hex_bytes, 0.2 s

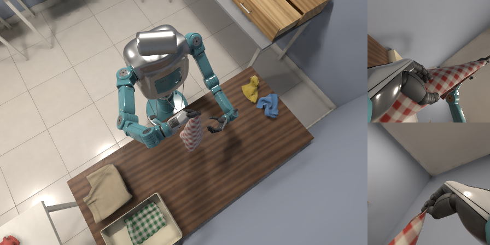R 57 816 292, 77 49 41, 47 -87 16, 0, tips 10 48 121, 20 39 121, 4 52 128. L 168 1183 359, -85 -53 9, 10 0 99, 40, tips 15 -19 124, 21 -74 125, 4 -75 125. Base. Camera 1487, 0 96 29, 100 0 0

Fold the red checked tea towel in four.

800800800800800800FFF800800800800800800800800800800800800800800800938800800800800800800800800800800800800
